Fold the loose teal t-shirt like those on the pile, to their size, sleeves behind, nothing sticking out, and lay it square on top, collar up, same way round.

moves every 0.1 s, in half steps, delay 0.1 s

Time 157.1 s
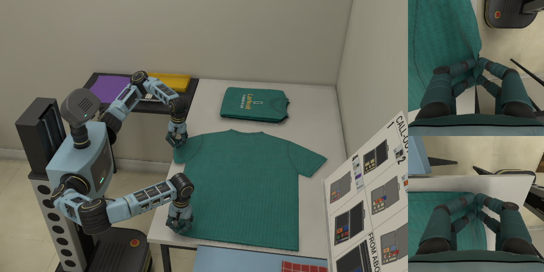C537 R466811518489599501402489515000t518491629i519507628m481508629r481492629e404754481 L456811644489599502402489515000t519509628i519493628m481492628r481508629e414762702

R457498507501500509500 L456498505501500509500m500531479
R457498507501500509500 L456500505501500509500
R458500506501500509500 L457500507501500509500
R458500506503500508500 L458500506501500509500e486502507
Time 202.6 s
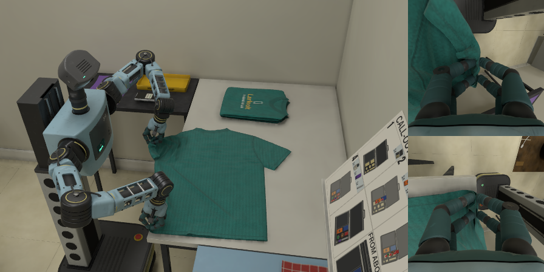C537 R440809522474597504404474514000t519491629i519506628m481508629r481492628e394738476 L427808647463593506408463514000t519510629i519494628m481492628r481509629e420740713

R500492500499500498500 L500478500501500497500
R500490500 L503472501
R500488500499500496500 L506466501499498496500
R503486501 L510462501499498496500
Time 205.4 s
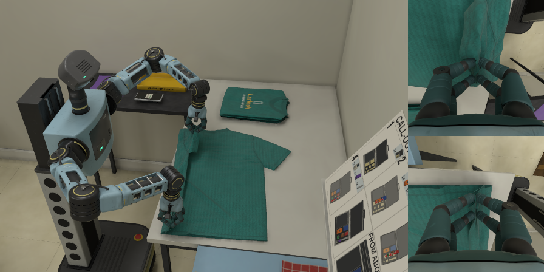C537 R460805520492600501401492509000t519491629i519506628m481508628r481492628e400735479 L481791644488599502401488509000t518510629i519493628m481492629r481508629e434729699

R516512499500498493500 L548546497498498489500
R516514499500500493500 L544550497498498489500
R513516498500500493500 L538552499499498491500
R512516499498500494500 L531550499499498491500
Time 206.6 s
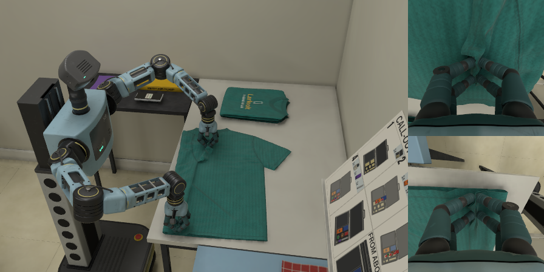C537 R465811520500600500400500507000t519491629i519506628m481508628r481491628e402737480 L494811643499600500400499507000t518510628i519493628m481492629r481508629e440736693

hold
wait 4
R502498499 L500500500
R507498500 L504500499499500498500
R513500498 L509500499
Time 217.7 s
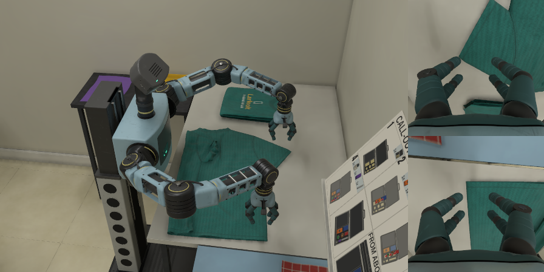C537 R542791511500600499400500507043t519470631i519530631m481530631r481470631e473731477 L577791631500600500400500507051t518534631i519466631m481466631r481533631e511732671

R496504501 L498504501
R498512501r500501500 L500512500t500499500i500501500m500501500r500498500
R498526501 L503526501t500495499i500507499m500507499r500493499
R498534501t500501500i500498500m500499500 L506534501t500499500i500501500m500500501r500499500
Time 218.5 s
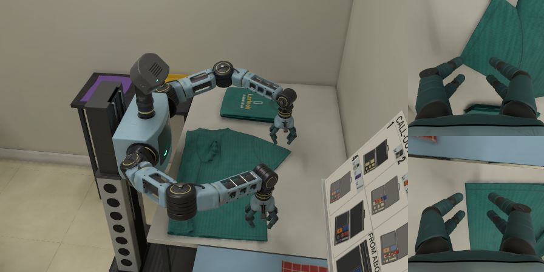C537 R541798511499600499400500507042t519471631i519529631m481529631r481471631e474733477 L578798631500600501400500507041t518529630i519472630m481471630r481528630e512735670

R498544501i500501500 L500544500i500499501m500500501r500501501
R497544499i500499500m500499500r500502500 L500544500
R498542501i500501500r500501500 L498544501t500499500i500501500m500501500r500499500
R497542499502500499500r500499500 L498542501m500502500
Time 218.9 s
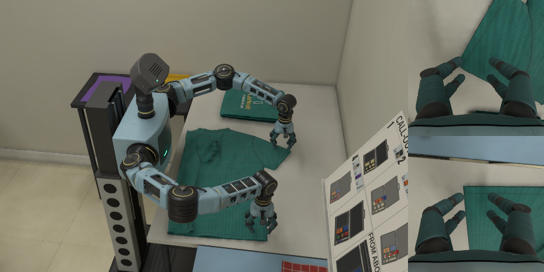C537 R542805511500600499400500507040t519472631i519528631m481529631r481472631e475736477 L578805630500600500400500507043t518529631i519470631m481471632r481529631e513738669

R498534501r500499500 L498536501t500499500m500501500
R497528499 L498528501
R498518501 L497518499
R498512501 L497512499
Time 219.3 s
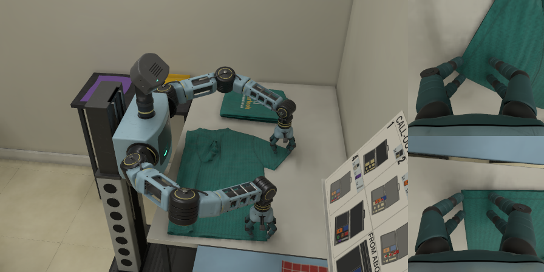C537 R541812511500600500400500507041t519472631i519528631m481528631r481472631e475738477 L579811631500600501400500507041t518529631i519471631m481472632r481528631e514741669

R498508501 L498508501
R497506499 L498506501
hold
hold
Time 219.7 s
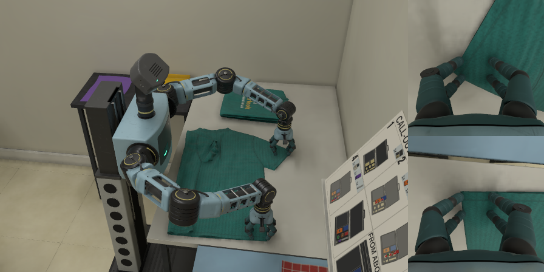C537 R541813511500600500400500507041t519472631i519528631m481528631r481472631e476739477 L579813630500600500400500507041t518528631i519471631m481472632r481528631e514742669

hold
L498500501498500501500m500500499
hold
hold
hold
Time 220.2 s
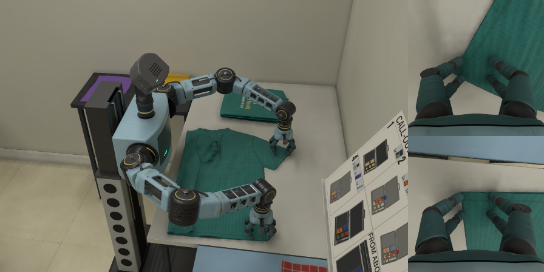C537 R541814511500600500400500507040t519472631i519528631m481528631r481472631e476739477 L579814630500600500400500507041t518528631i519471631m481472631r481528631e514742669

hold
R498502501 L497502499t500499499
hold
Ri500500501
Rt500501500i500499500r500501500 L498504501
R498504501t500507499i500490498m500490498r500510498 Lt500494499i500511498m500510498r500489498
Rt500513497i500481495m500481495r500520495 Lt500487497i500521494m500520495r500479494
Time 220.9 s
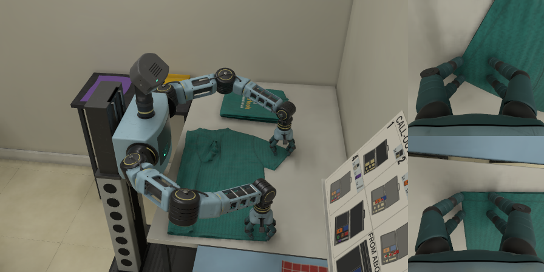C537 R541814511500600500400500507039t519472631i519528631m481528631r481472631e476739477 L579814630500600500400500507039t518527630i519472631m481472631r481528631e514742669

Rt500516495i500477492m500476492r500524492 Lt500482495i500527490m500527491r500472490
R500500500t500510497i500486496m500486496r500514496 Lt500488497i500517494m500518494r500482494
R500500500t500504500i500496500m500496500r500504500 Lt500495500i500505499m500506499r500494499
R497500499t500499502i500502503m500501502r500498502 L497500499t500500502i500497504m500500502r500500502
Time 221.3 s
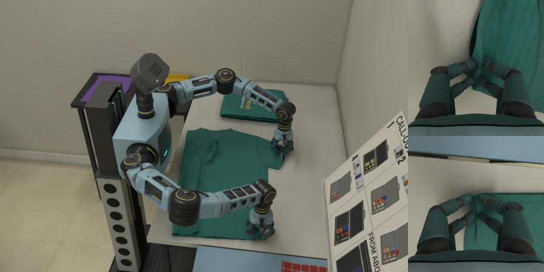C537 R541814511500600500400500507007t519487627i519510626m481510627r481491626e476739477 L579814631500600500400500507001t518511627i519494624m481491626r481508626e514742669

Ri500503502m500502502r500497502 Lt500502502i500495504m500498502r500502502
R497504499t500499501i500503502m500502502r500497502 L497504499t500502502i500495503m500498502r500503502
Rt500499501i500503502m500503502r500497502 Li500496502m500497502r500503502
Rt500499501i500503502m500503502r500497502 Lt500503502i500496502m500497502r500503502
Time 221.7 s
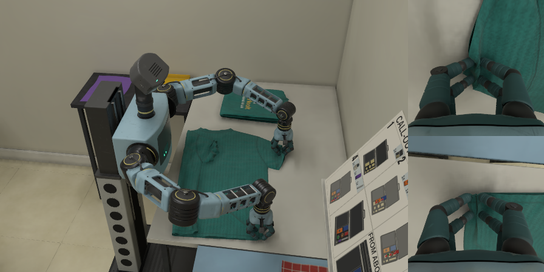C537 R541814511500600500400500507011t519485629i519512628m481512628r481488629e476739477 L579814630500600500400500507005t518512628i519490628m481490628r481509628e514742669

Ri500504502 Lm500497502r500503502
Lm500497502r500503502
Rt500498501i500505502m500505502r500497501 Lt500505502i500496501m500495502r500505502
R498504501t500495501i500509502m500508502r500493501 Lt500508502i500493501m500491502r500510502
Rt500493501i500511502m500511502r500491501 Lt500511502i500490501m500488502r500512502
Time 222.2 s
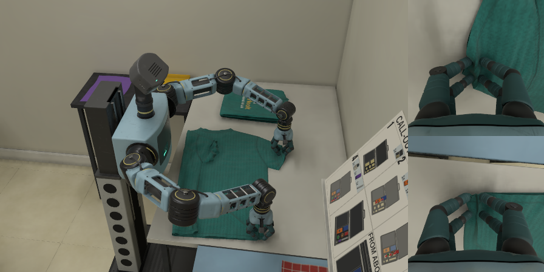C537 R541814511500600500400500507015t519483631i519513629m481513630r481485630e476739477 L579814630500600500400500507012t518514630i519485630m481487630r481512629e514742668

Rt500494500i500511501m500511501r500492500 L498504501t500510501m500489501r500512501
R500504500i500510501m500510501r500493500 Lt500509501m500490501r500511501
Ri500508501m500509501r500495500 Lt500507501m500492501r500509501
Ri500507502 Lt500506501m500493501r500507501
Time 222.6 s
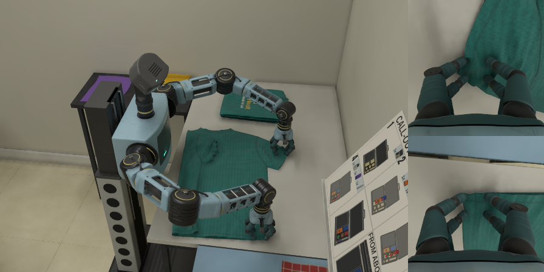C537 R541814511500600500400500507030t519476631i519522630m481522630r481476631e476739477 L579814630500600500400500507030t518523631i519477631m481477631r481523630e514742668

Ri500504501m500503501 Lt500502501i500501500m500498501r500503501
R497502499t500507498i500492498m500490498r500510497 L498504501t500493498i500510497m500510498r500490498
Rt500514495i500480493m500478493r500522493 Lt500484495i500522492m500523492r500478493
Rt500520492i500471488m500470487r500530487 Lt500479491i500530486m500531486r500469486
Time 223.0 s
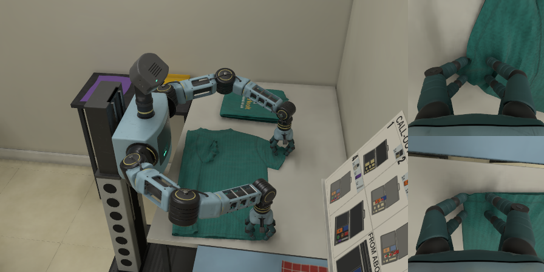C537 R541814511500600500400500507030t519477631i519523630m481523630r481476630e476739477 L579814630500600500400500507029t518524631i519478631m481476631r481524631e514742668

R498502501t500515494i500477490m500477489r500523490 Lt500484494i500522490m500523489r500476489
R498502501t500507499i500489497m500489496r500511497 Lt500494499i500508498m500510497r500489497
Rt500504501i500495500m500494499r500505500 L496500501t500498501i500503501m500505500r500495500
Rt500501501i500498501m500498501r500501501 L497502499t500500502i500500502m500501501r500498501
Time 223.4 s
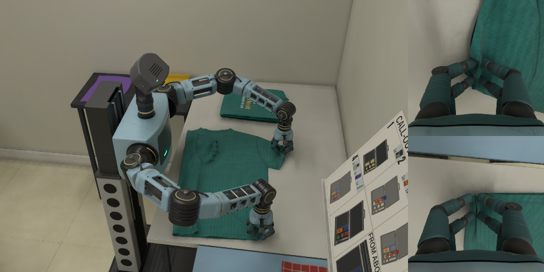C537 R541814511500600500400500507005t519488628i519509627m481509627r481491626e476740477 L579814631500600500400500507001t518511627i519494626m481492626r481509627e514742669

Rt500501501i500500501m500499501r500500501 L497506499i500498502m500500502r500500501
Rt500500501i500501501m500500501r500499502 Lt500501501i500497501m500499501r500501501
Rt500500501i500502501m500501501r500498502 Lt500501502i500497502m500498502r500502502
Rt500500501m500502502r500498502 Lt500502502i500497502m500497502r500503502
Ri500502501m500502501r500498501
Rt500499500i500503501m500503501r500498500 L498506501t500504501i500497501m500496501r500504501
Rt500497500i500505502m500506501r500496501 Lt500506502i500495501m500494502r500507502
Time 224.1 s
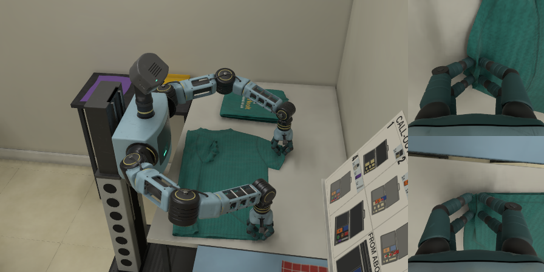C537 R541814511500600500400500507008t519487631i519511629m481511629r481488630e476740477 L578814630500600500400500507005t518511629i519489630m481490629r481510629e514742668

Rt500496501i500506502m500507502r500495501 L498504501t500507502i500493501m500492502r500508502
Rt500496501i500506502m500507502 Lt500507502m500492502r500508502
Ri500507502m500506502r500496501 Lt501507502m500492502r500507502
Rt500501500i500504502m500503502r500499501 Lt501504501i500501500m500495502r500504502
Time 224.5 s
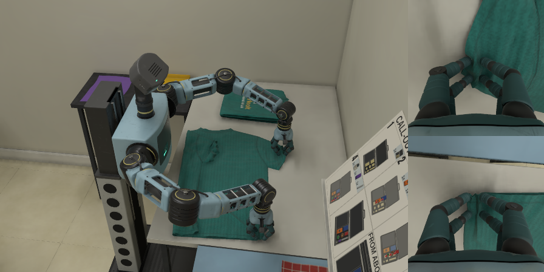C537 R541814511500600500400500507015t519483631i519514629m481514630r481484630e476740477 L579814630500600500400500507015t518515630i519484631m481486630r481514630e514742668

Rt500505499i500497500m500496500r500505499 Lt500502501i500501500m500498501
R497504499t500509497i500491497m500491497r500511496 Lt500496499i500507498m500506499r500495499
Rt500509496i500488496m500488495r500513495 L498504501t500492497i500512496m500512496r500489496
Rt500508497m500490496r500511496 Lt500488496i500517493m500518493r500483493
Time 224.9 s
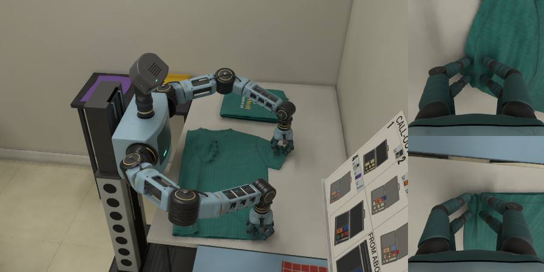C537 R541814511500600500400500507013t519485631i519514630m481513630r481485630e476740477 L579814631500600500400500507016t519516631i519484631m481484631r481516631e514742668

Ri500491497m500491497r500508497 Lt500486494i500520490m500521490r500480490
Rt500509497i500487495m500488495r500512495 L497502499t500487494i500519489m500520489r500480489
Rt500516493i500477488m500478488r500521489 Lt500487494i500521489m500521489r500479489
Rt500517491i500476486m500476486r500523487 Li500520489
Rt500516492i500477487m500477487r500522488
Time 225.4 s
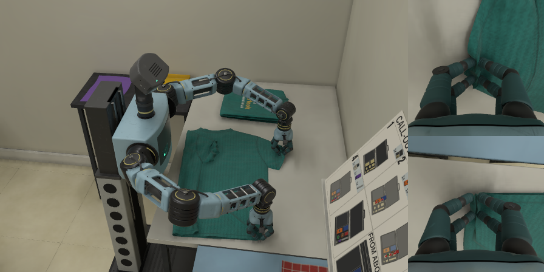C537 R541814511500600500400500507004t519490629i519509629m481509629r481492628e476740477 L578814631500600500400500507001t519509628i519492628m481492628r481509628e514742669

R500504500t500514493i500479488m500479488r500520489 L500504500m500520489
Rt500514494i500479489m500480489r500519490 Li500519489r500480489
Rt500513494i500480490m500480490r500518490 Lt500488495i500518490m500519490r500481490
Rm500481490r500518491
Rt500516492i500477487m500477487r500522488 Lt500486493i500522487m500522487r500477487
Rt500521488i500469480m500470480r500529481 Lt500480489i500529480m500530480r500470480
Rt500522487i500468479m500469478r500530479 Li500530479m500531479r500469479
Rm500468478
hold
Lt500479488m500531478
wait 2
R500500500 L500502500
R503498501 L504498499
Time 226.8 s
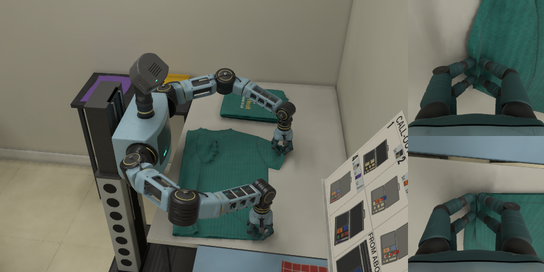C537 R541814511500600500400500507003t519490629i519509629m481508629r481492628e476740477 L579814631500600500400500507000t519509628i519492628m481492629r481508628e514742668

R504494499 L507494500
R507490500 L511490498
R506486501 L511486498
R504486499 L511484498
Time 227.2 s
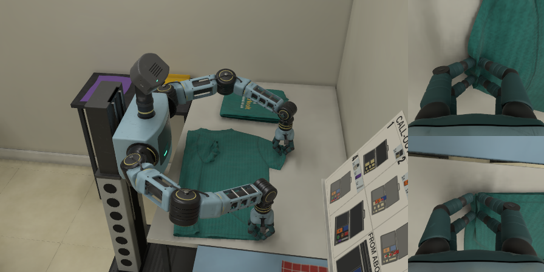C537 R542813511500600500400500507003t519490629i519509629m481508629r481492628e476739477 L580814630500600500400500507000t519509628i519492628m481492629r481508628e514743667

R503486501 L509484499
R503488501 L507486500
L504492502502500499500
R500496500 L501496502
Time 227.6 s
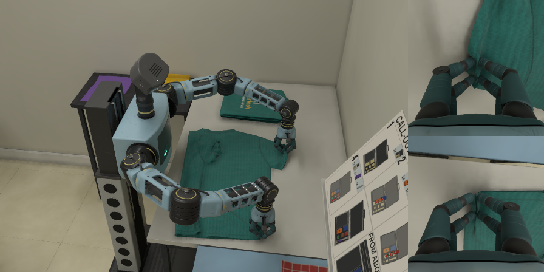C537 R543811511500600500400500507003t519490629i519509629m481508629r481492628e476739477 L582811630500600500400500507000t519509628i519492628m481492629r481508628e515742666

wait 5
R497500499
hold
hold
R497496499499500498500 L498492501
R497494499 L497484499499500498500
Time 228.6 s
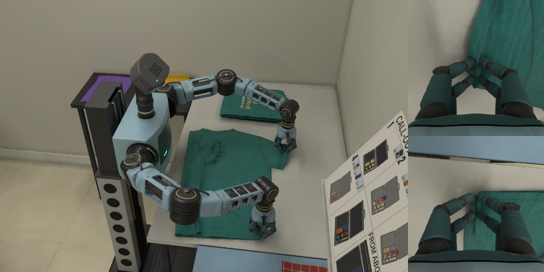C537 R543811511500600500400500507003t519490629i519509629m481508629r481492628e476739477 L582811630500600500400500507000t519509628i519492628m481492629r481508628e515742665

R496490501498500497500 L496470501
R496486501499500496500 L493460500499500496500
R494482502498500494500 L489448502498498494500
R494478502500500493500 L485442503500498493500
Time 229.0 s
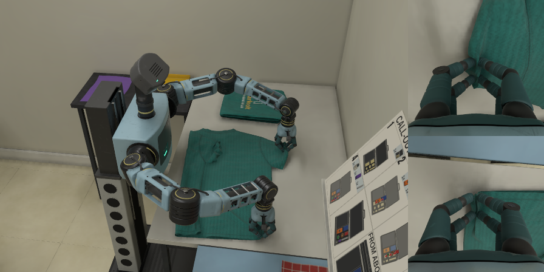C537 R543810511501600499400501507003t519490629i519509629m481508629r481492628e475738477 L582809630501600500400501507000t519509628i519492628m481492629r481508628e514740666

R489478502500500493500 L481436503498500494500
R487478502500500493500 L476434504498500494500
R484480501498500494500 L471434503497500492500
R482480502497500492500 L465436502499500491500i500531478
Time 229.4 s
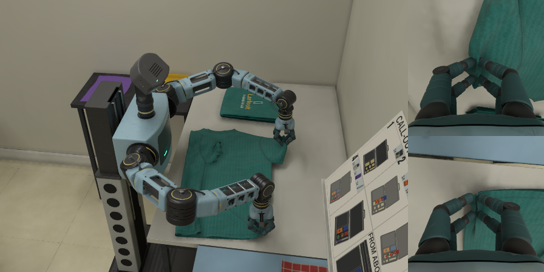C537 R542807511505600499400505507003t519490629i519509629m481508629r481492628e473737475 L580798630505600499400505507000t519509628i519492628m481492629r481508628e512735671

R482482502497500492500 L461438502500500493500
R481484503499500491500 L457442504498500494500
R479484502500500493500 L455444504498500494500
R477486501500500493500 L450448504498500494500e469476537
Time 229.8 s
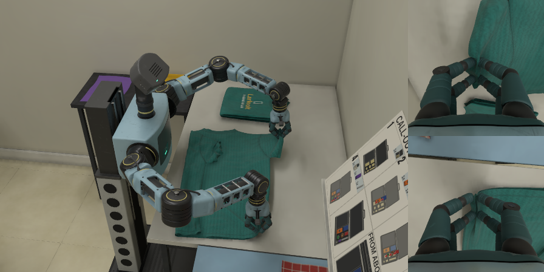C537 R540804511510600498401510507003t519490629i519509629m481508629r481492628e470736473 L574788631510600499401510507000t519509628i519492628m481492629r481508628e508731678

R477486501498500494500 L447450504500500493500e468476535
R475488502498498494500 L443454504498500494500
R475490502498500494500 L441458505498500494500
R475492502500500493500 L440462504498500494500
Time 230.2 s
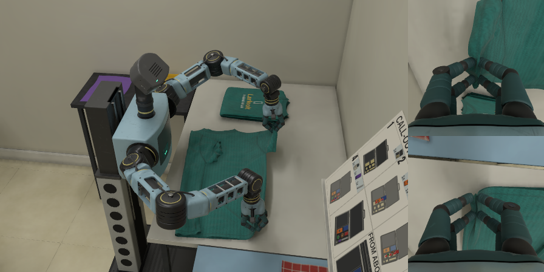C537 R536802512513599498401514507003t519490629i519509629m481508629r481492628e466736470 L566780631514599498401514507000t519508628i519492629m481492629r481508628e502727684

R475494502500500493500 L438466505498500494500
R475494502499500491500 L437468503498500494500
R478496503r500531479 L442474503498500494500
R479496502498500494500 L447478504
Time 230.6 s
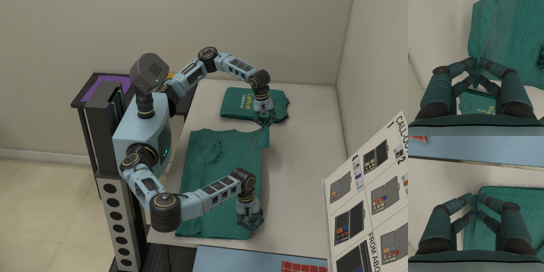C537 R533801512517599497402517507003t519490629i519509629m481508629r481492628e462736468 L558775632518598497402518507000t519508628i519492629m481492629r481508628e496726691

R484498501 L459484503501500497500
R488498501 L469490504
R493498500499500498500 L479494502
hold
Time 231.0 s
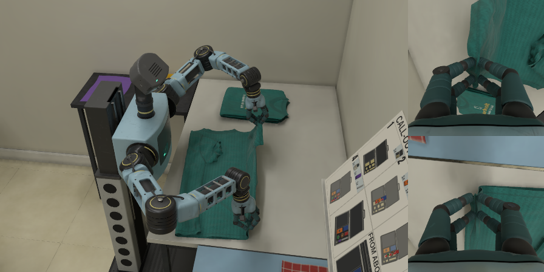C537 R530800512520598497402520506003t519490629i519509629m481508629r481492629e459736467 L550772632520598497402521506000t519508628i519492629m481492629r481508628e493727695

hold
hold
hold
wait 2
R501500502 L498498501499500498500 B498500500
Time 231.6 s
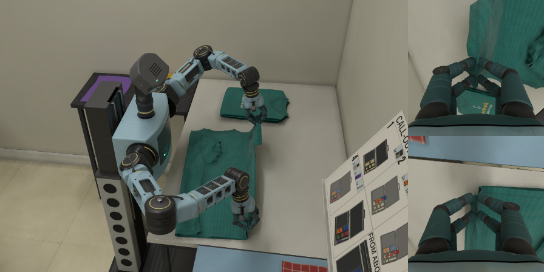C537 R530800512520598496402521506003t519490629i519509629m481508629r481492629e459736467 L549771632520598497402520506000t519508628i519492629m481492629r481508628e492727695

R506500501 B496500500
R510498501 B494499500
R514498500 B493499500
R522498497 B490499500
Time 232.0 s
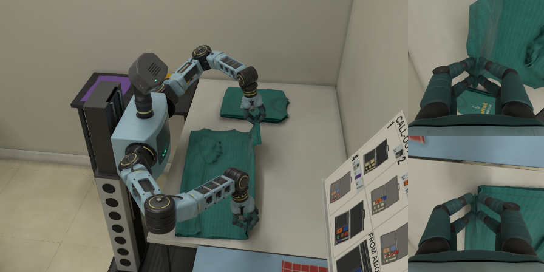C537 R529800512520598496402520506003t519490629i519509629m481508629r481492629e458736467 L547771633521598497402521506000t519508628i519492629m481492629r481508628e491727696

R527500497 L499500498 B488499500
R529498497 B487499500
R532498498 B486499500
R537498497e528492517 B485499500
